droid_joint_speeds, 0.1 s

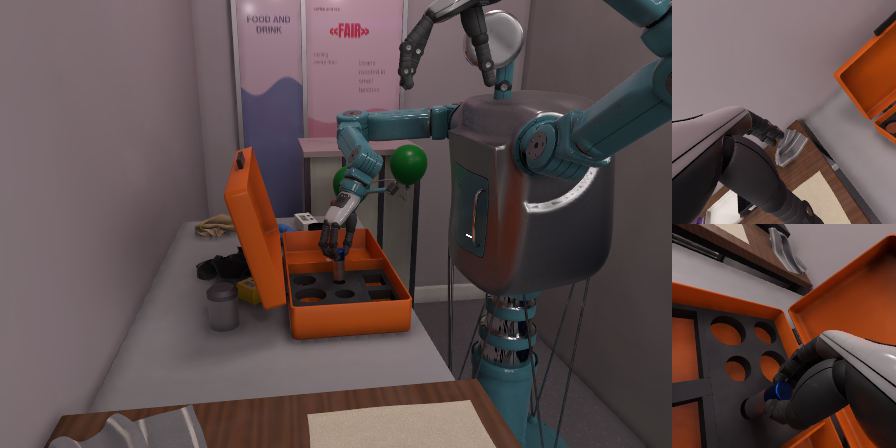R joints 95 21 -99 112 -130 61 -117, 459 31 912, 0 0 -100, 77 64 0, 19, tips 15 30 124, 21 64 125, 4 64 125. L joints 24 120 26 94 118 -90 16, 372 428 1315, 0 0 -100, -100 0 0, 96, tips 15 12 123, 21 -106 124, 4 -106 125. Torso joints 276. Base. Camera 626 1099 1340, -14 -94 -31, -99 15 0

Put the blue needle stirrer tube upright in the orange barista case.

[0.00, -0.01, 0.00, 0.01, -0.01, 0.01, 0.02, 0.96, 0.000, 0.000, 0.000, 0.000, 0.000, 0.000, 0.000, 0.000, 0.000, 0.00, 0.00, 0.00, 0.00, 0.00, 0.00, 0.00, 0.00, 0.000, 0.000, 0.000, 0.000, 0.000, 0.000, 0.000, 0.000, 0.000, 0.000, 0.000, 0.000, 0.00]
